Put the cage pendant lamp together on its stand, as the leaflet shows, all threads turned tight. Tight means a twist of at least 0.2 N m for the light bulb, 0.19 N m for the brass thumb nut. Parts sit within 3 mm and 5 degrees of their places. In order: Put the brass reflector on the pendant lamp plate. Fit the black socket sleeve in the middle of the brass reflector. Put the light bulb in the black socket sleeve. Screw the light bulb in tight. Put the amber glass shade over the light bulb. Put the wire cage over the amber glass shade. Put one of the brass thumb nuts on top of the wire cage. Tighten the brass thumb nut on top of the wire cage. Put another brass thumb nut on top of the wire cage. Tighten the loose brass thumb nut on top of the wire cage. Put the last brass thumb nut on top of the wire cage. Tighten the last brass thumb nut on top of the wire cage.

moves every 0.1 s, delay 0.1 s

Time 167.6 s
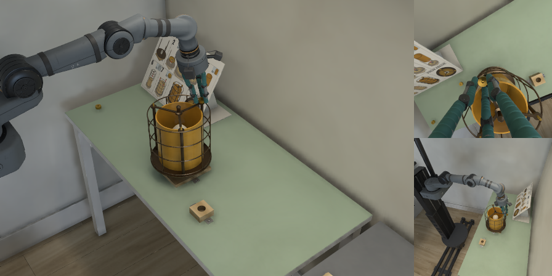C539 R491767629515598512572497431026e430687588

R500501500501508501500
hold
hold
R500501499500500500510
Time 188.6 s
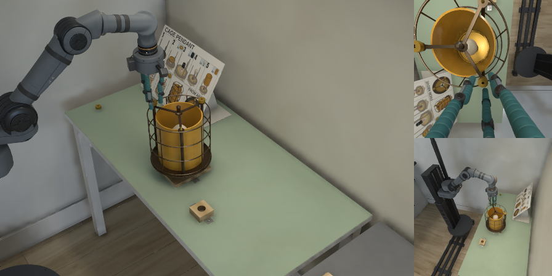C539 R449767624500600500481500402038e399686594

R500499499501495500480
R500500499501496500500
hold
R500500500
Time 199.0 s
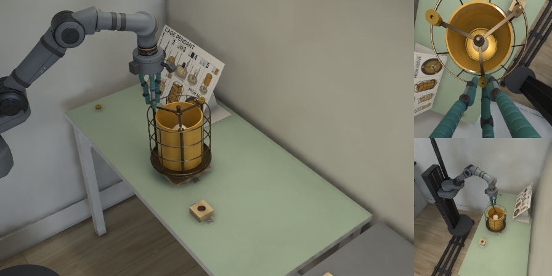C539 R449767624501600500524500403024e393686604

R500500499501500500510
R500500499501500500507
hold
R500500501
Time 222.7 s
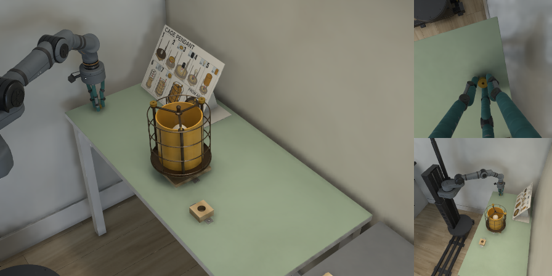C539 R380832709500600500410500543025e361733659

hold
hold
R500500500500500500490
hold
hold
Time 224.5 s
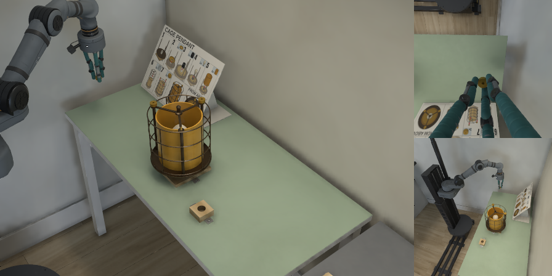C539 R389785697501600502401501510024e366695642

R531464461498483500500
R533469459499483499500
R535473457499482499500
R536477455499482500500
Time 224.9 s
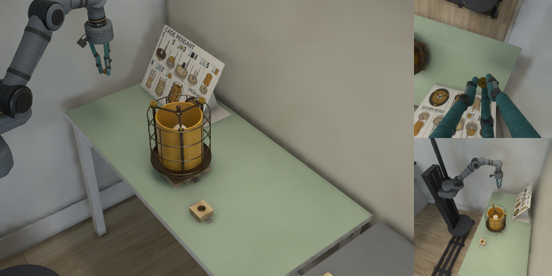C539 R402769680502600501401502484024e373685627

R537481455499483500500
R538485454499483500500
R538488454499483499500
R538490453499483499500
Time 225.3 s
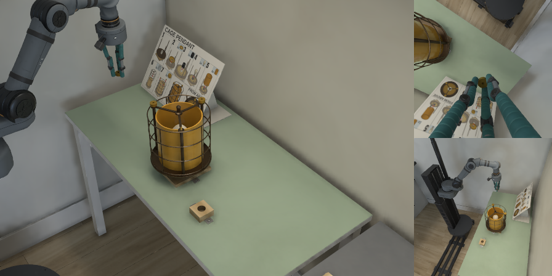C539 R418761660501600501409502459024e380680613

R538492453499483499500
R538494454499483499500
R539496454499482499500
R539498453499482500500
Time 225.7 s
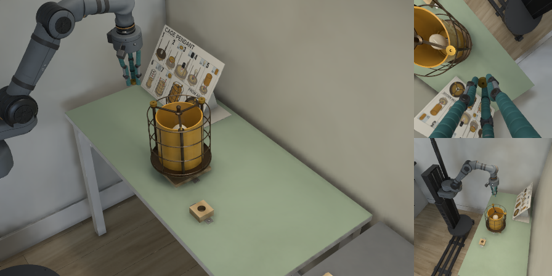C539 R435758640502600501423503437024e389679601

R538499453499483500500
R539499453499484499500
R538499453499485499500
R535499457500489499500
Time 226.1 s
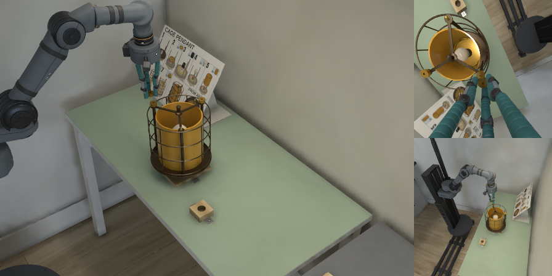C539 R451758619502600501441502419024e399684590

R532500462500493499500
R524500471
R516500481
R508499491499499499500
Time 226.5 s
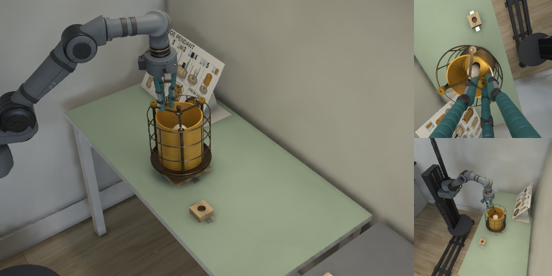C539 R463758604502600502448502414024e407689584

hold
R500500500500500500500
hold
hold
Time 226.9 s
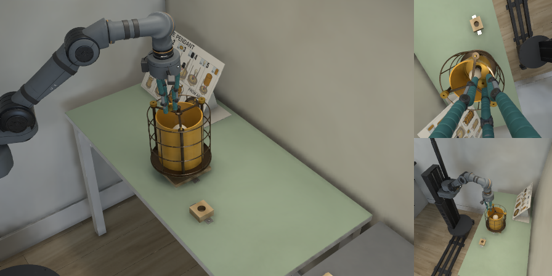C539 R465758603502600501449502414024e407689583

B500499500
B500490500
B500476500
B500463500
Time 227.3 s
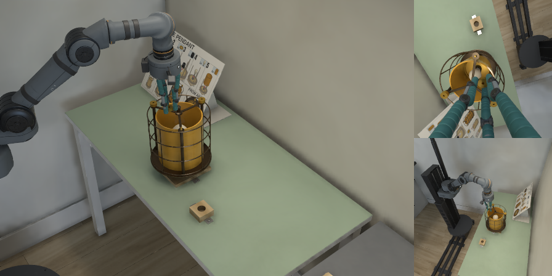C539 R466757602503600501449502414024e410689580

B500461500
B500470500
B500487500
hold
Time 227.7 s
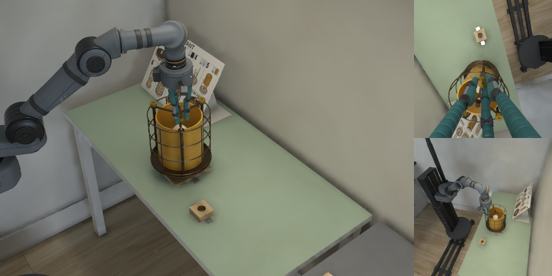C539 R476758588502600502449503414024e418690569

hold
hold
hold
hold
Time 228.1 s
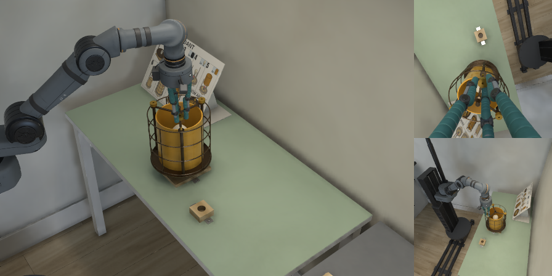C539 R474757590502600501449502414024e417689570

hold
hold
hold
hold
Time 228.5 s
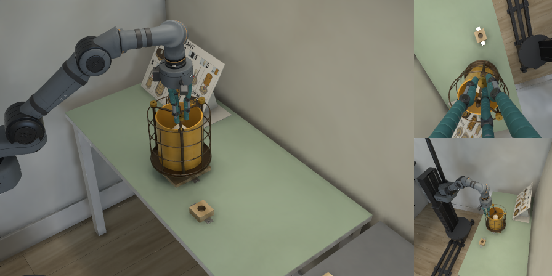C539 R475757590502600501449502414024e417689570

R500508501500500501500
R500515502500500503500
R500518503500500503500
R501516502500500502500
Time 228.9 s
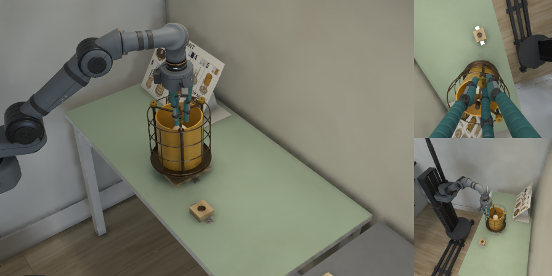C539 R475762590499600501449501414024e419692571

R500513501500500501500
R499510500
R500506501
hold
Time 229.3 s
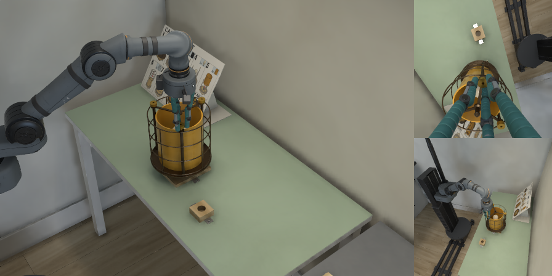C539 R475767590498600501449500414024e420693571

hold
R500500501500525501500
R500500501500550501500
R500500501499559501500
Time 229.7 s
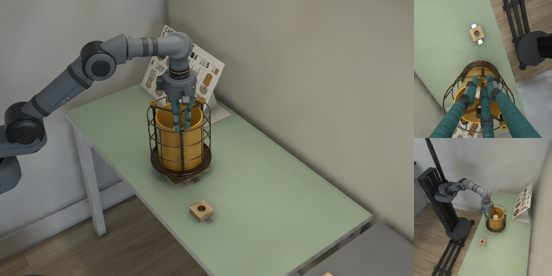C539 R475767590498600501429499430024e420693571

R500500501499559501500
R500500501499559501500
R500500501500560501500
R500500501500559501500
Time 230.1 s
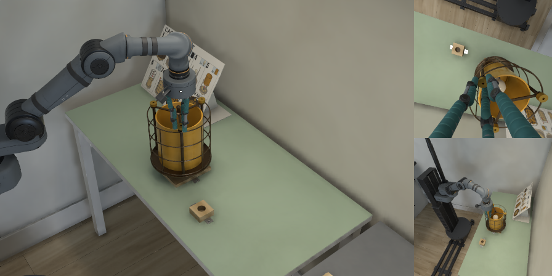C539 R475767590498600501401498511024e419693573

R500500501499560501500
R500500501500560502500
R500500501500559501500
R500500501499559501500
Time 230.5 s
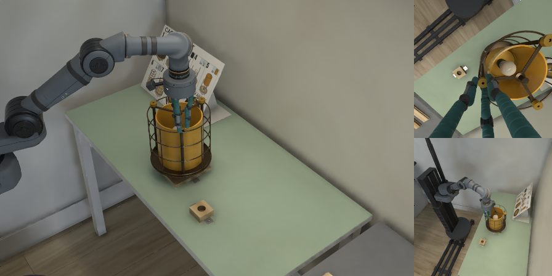C539 R475767590498600501447498585024e419693575

R500500501499560501500
R500500501500560501500
R499500501500560501500
R499500501499560501500
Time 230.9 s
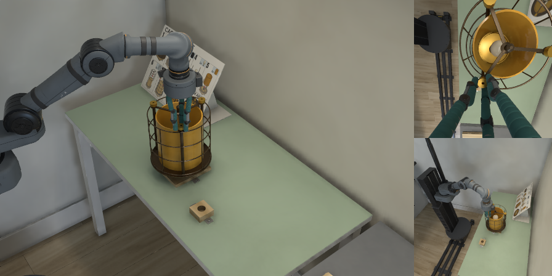C539 R475767590498600501533499594024e418695578

R499500501499559501500
R499500501500560501500
R499500501500560501500e501512506
R499500501499560502500
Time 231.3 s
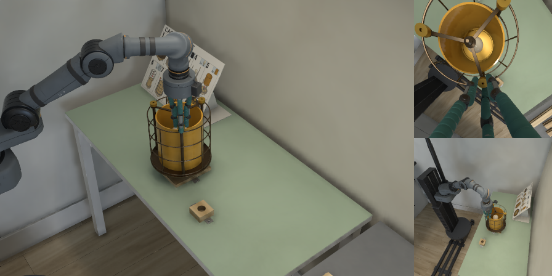C539 R475767590499600501594501533024e418698580

R499500501500559502500
R499500501500560501500
R499500501499559501500
R499500501499559501500
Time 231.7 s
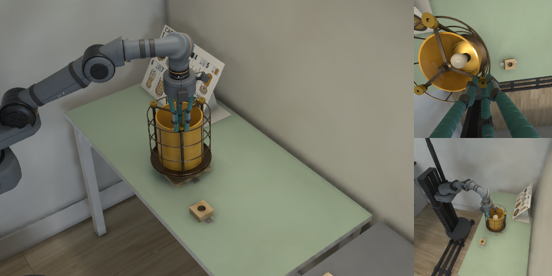C539 R475767590498600501585502447024e418703581

R499500501499560501500
R499500501500560501500e504517503
R499500501500556502500
R499500501500535501500
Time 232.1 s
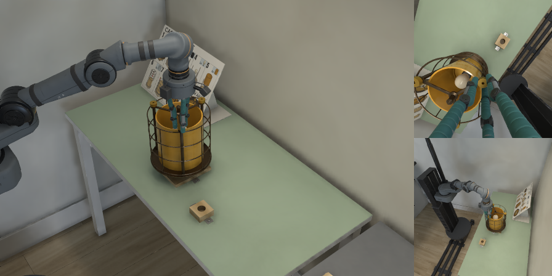C539 R475767590499600501512501401024e419709582

R499500501500512501500
hold
hold
R499500501500500500510
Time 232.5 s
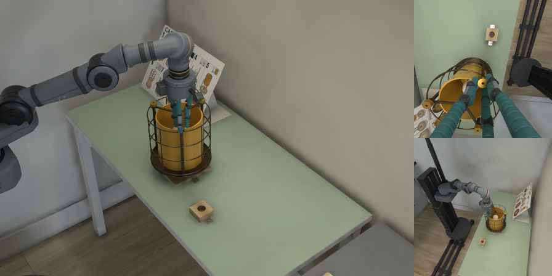C539 R475767590498600501491501400024e420710582

R499500501500500500507
hold
hold
R501501498500496501500
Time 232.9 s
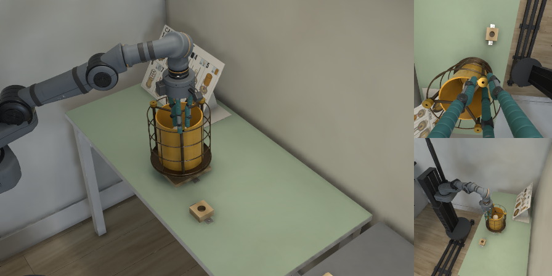C539 R474767591498600501491501400031e419710583

R500500499500475500500
R500500499501453499500
R500499500501443499500
R501500499501442499500
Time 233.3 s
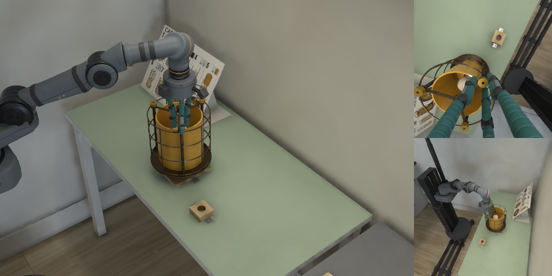C539 R474768591498600501537502407031e419706582

R501500500501441499500
R500500500501441499500
R500499501501441499500
R500500500501441499500
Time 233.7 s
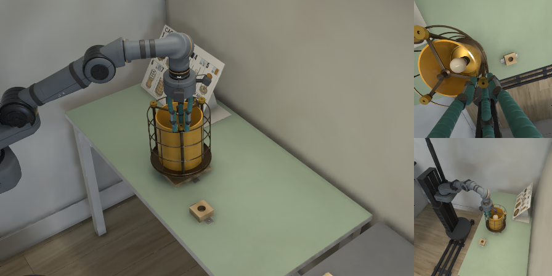C539 R474768590498600501596503471031e418700580

R501500500501442499500
R500500499501441499500
R500499500501441499500
R500499500501441499500
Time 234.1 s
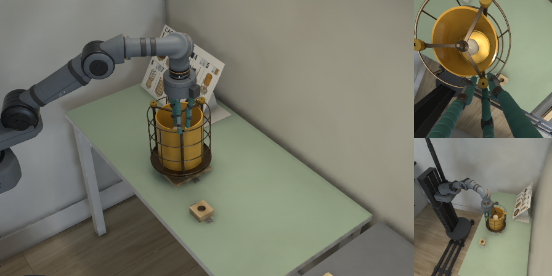C539 R474768590498600501583501556031e418696578

R500500500501442499500e500497497
R500500500501441499500
R500500501501442499500
R500500500501442499500
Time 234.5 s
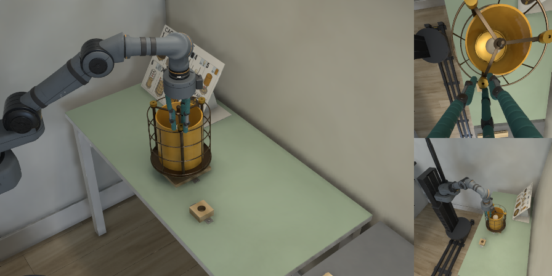C539 R475767591498600501509499600031e418694577

R500500499501441500500
R500500500500441500500
R500500500501442499500
R500500500501441499500
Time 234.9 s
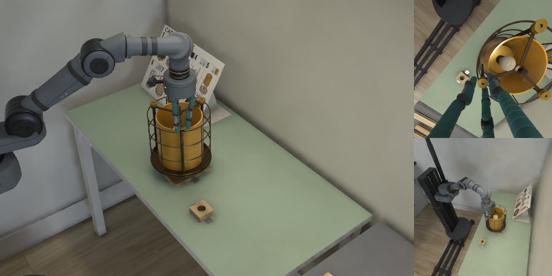C539 R475768591498600501422497562031e419693574

R500500500501441499500
R500501500501441499500
R500500500501441499500
R500500500501442499500
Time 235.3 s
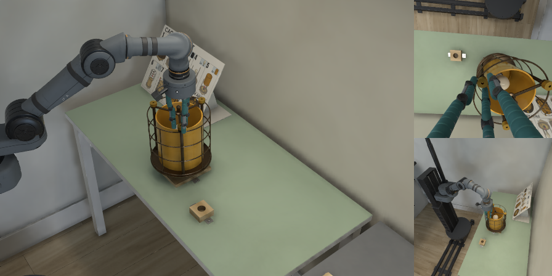C539 R475768590498600501401498489031e420693572

R500500500501442499500
R500500500500445499487
R500500500500465500500
hold
